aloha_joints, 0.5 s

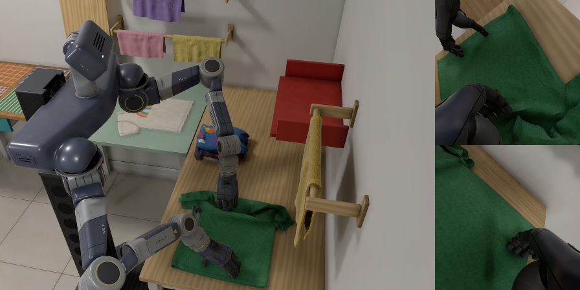R joints 57 72 -116 109 25 -58 76, 467 -189 816, 1 0 -100, 100 1 1, 86, tips 15 -3 124, 21 97 125, 4 97 126, -13 97 122, -28 98 106. L joints 24 95 -114 91 102 -52 -25, 436 67 863, -3 37 -93, -8 92 38, 44, tips 15 -17 124, 21 -76 125, 4 -77 125, -12 -76 122, -28 -79 109. Torso joints 567. Base. Camera 591 -945 1982, -13 75 -64, 99 17 0
[0.425, 1.664, -1.996, 1.580, 1.785, -0.905, -0.432, 0.46, 0.015, -0.017, 0.124, 0.021, -0.076, 0.125, 0.004, -0.077, 0.125, -0.012, -0.076, 0.122, -0.028, -0.079, 0.109, 1.001, 1.263, -2.030, 1.900, 0.442, -1.008, 1.327, 0.89, 0.015, -0.003, 0.124, 0.021, 0.097, 0.125, 0.004, 0.097, 0.126, -0.013, 0.097, 0.122, -0.028, 0.098, 0.106, 0.567, 0.000, 0.000, 0.000]

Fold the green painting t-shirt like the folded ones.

[0.404, 1.602, -2.051, 1.549, 1.742, -0.850, -0.424, 0.46, 0.015, -0.017, 0.124, 0.021, -0.076, 0.125, 0.004, -0.077, 0.125, -0.012, -0.077, 0.122, -0.028, -0.079, 0.109, 0.999, 1.263, -2.032, 1.892, 0.453, -1.006, 1.323, 0.87, 0.015, -0.001, 0.126, 0.021, 0.095, 0.126, 0.003, 0.096, 0.126, -0.013, 0.094, 0.122, -0.028, 0.095, 0.107, 0.567, 0.000, 0.000, 0.000]
